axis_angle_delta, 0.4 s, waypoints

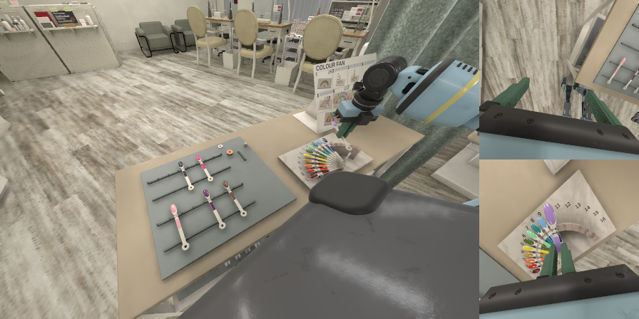R 337 -616 131, 8 -7 -99, -57 -82 1, 9. L 423 287 301, 0 0 -100, 0 -100 0, 110. Base. Head -37 47. Camera 198 -48 485, 54 -41 -73, -61 -79 0

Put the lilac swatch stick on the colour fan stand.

right position: -1.3 -2.9 -0.1; rotation: -0.51 -0.14 -0.85 1.4; gripper: 0.0
left position: 0.0 0.0 0.0; rotation: 0.65 -0.55 -0.53 0.1
base: 0.0 0.0 0.0
head: 0.7 -0.2
